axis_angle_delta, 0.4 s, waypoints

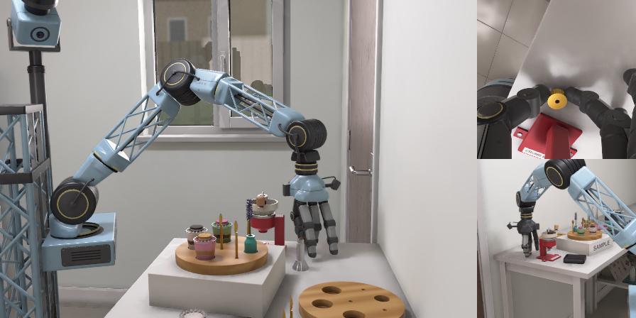R 683 -380 30, 1 1 -100, 9 -100 -1, 18, tips 0 -21 175, 30 95 177, 0 20 178, -30 94 176. Camera 222 -1555 417, 23 96 -14, 97 -23 -1

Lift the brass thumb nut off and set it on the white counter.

position: 0.0 0.0 -0.5; rotation: -0.13 -0.03 0.99 0.2; gripper: 0.4; thumb: 0.0 0.5 -0.1; index: 0.0 0.0 0.0; middle: 0.0 -0.9 -0.3; ring: 0.0 0.0 0.0
